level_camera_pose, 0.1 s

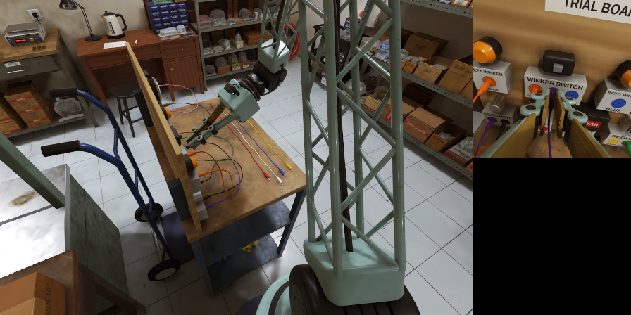R -145 510 564, -75 50 -43, -50 0 87, 10. Camera 1585, 0 73 69, 100 0 0
R464628391425550457450500587010

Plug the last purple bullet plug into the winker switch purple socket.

R463628390425550457450500587000
